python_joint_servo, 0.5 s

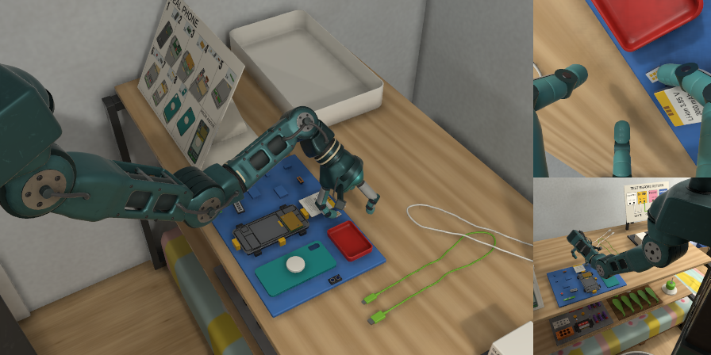R joints 18 40 60 -44 -79 -97, 605 -262 39, 21 -15 -97, 11 99 -13, 76, tips 0 -46 153, 40 23 152, -40 23 152. Torso joints 646. Base. Camera -262 -603 1041, 60 38 -70, 49 -87 -5
arm.servo_j([0.315, 0.695, 1.053, -0.773, -1.370, -1.695])
arm.gripper.move(0.076)
arm.move_thumb(0.000, -0.046, 0.153)
arm.move_index(0.040, 0.023, 0.152)
arm.move_middle(-0.040, 0.023, 0.152)
torso.move(0.646)
base.move(0.000, 0.000, 0.000)

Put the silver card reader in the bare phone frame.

arm.servo_j([0.330, 0.737, 0.970, -0.776, -1.328, -1.675])
arm.gripper.move(0.075)
arm.move_index(0.039, 0.023, 0.153)
arm.move_middle(-0.040, 0.023, 0.153)
